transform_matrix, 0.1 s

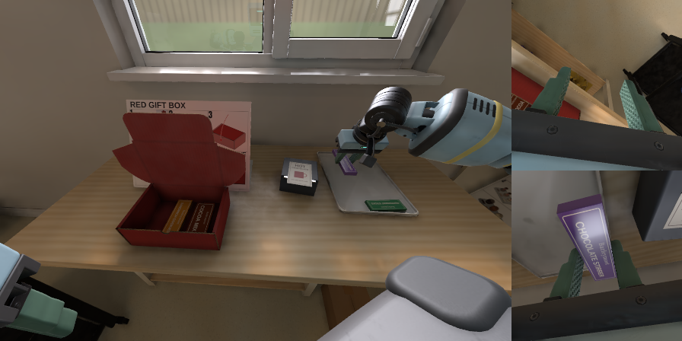R 511 -486 122, 36 -21 -91, 47 88 -1, 34. L 349 169 202, 0 0 -100, 0 100 0, 60. Base. Head -25 39. Camera 227 -36 441, 70 -33 -63, -42 -91 0
right matrix: -0.805 0.473 0.359 0.511 0.426 0.881 -0.207 -0.486 -0.414 -0.014 -0.910 0.122; gripper: 0.034
left matrix: -1.000 0.000 0.001 0.349 0.000 1.000 0.000 0.169 -0.001 0.000 -1.000 0.202; gripper: 0.060
base: 0.000 0.000 0.000
head: -0.437 0.682

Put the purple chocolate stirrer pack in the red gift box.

right matrix: -0.808 0.472 0.353 0.503 0.427 0.882 -0.202 -0.424 -0.407 -0.013 -0.914 0.127; gripper: 0.024
left matrix: -1.000 -0.001 0.000 0.349 -0.001 1.000 0.000 0.169 0.000 0.000 -1.000 0.202
